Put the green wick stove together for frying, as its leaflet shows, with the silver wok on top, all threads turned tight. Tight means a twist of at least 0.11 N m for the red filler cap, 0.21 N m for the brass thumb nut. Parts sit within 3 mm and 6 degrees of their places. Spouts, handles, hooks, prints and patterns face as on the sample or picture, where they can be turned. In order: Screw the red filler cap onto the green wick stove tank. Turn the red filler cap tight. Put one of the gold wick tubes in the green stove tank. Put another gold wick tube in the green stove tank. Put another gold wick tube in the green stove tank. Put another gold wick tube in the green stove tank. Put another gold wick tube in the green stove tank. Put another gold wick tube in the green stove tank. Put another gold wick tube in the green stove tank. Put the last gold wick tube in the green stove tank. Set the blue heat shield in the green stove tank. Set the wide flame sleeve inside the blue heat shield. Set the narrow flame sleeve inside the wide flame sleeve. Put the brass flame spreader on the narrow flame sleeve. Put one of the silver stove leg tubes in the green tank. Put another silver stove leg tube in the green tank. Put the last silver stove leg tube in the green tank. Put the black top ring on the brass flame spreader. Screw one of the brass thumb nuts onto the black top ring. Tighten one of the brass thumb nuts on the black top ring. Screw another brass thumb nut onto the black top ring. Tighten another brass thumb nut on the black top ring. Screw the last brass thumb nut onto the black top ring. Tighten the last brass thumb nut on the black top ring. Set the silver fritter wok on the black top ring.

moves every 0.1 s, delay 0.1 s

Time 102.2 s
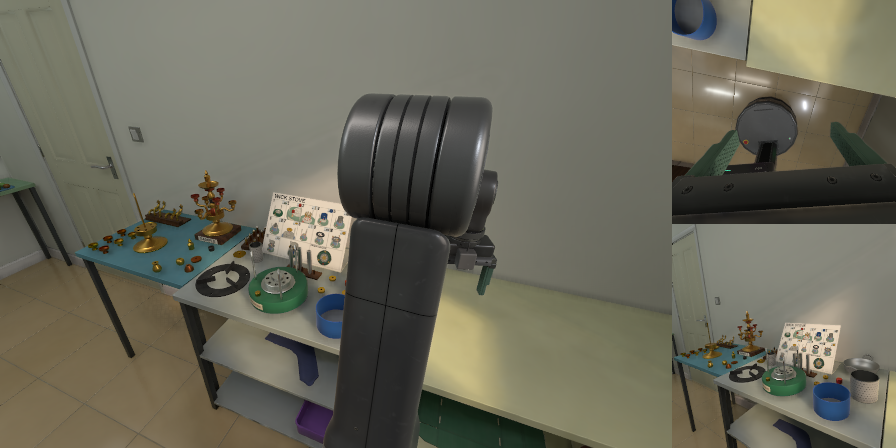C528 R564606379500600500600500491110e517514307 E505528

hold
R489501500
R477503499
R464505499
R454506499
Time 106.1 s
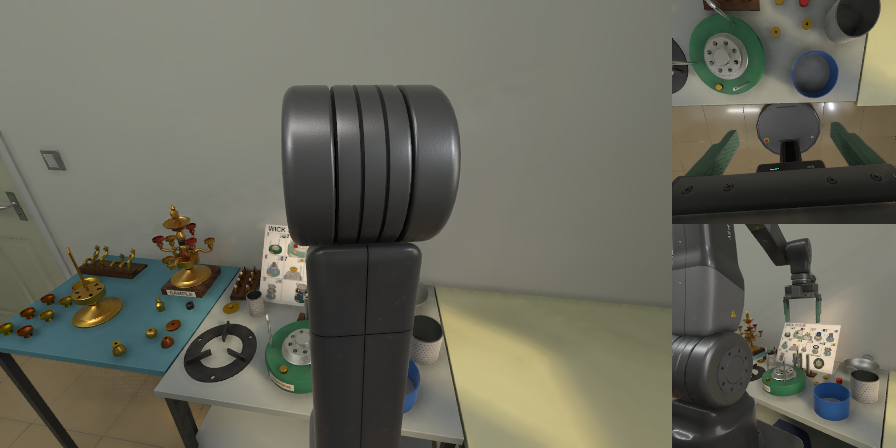C528 R515614378500600500600500491110e506512298 E505528

B529537484
B525532487
B520526489
B515520492
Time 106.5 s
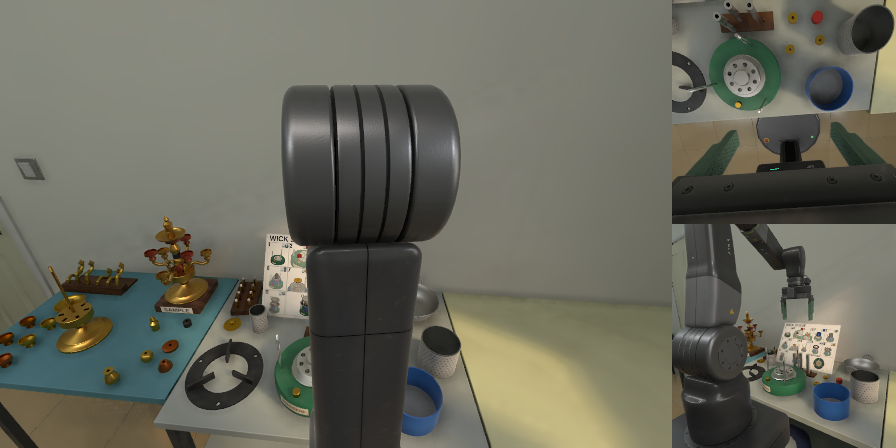C528 R516614378500600500600500491110e506512297 E505528

B511514494
B506508497
hold
hold
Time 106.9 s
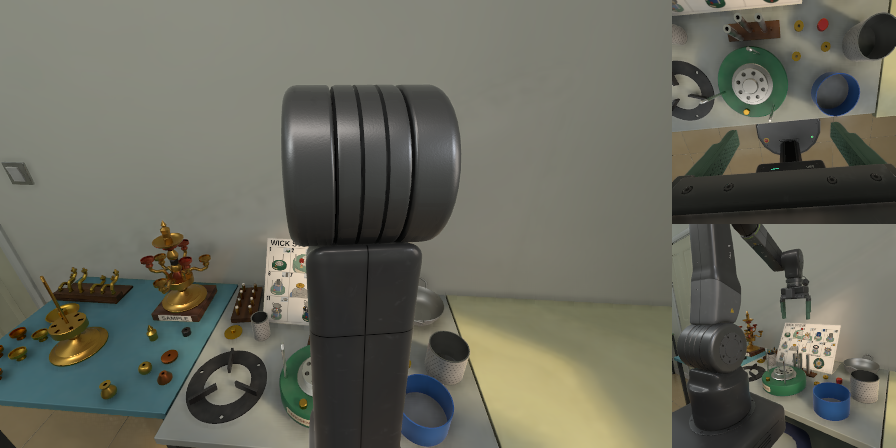C528 R516614378500600500600500491110e506512297 E505528

hold
hold
hold
E498507
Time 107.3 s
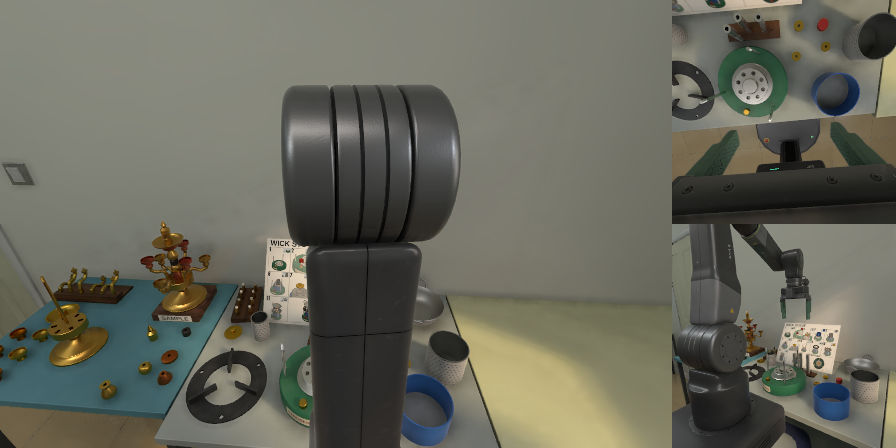C528 R515614378500600500600500491110e505512298 E505528

E493528
E486555
E481573
E482571
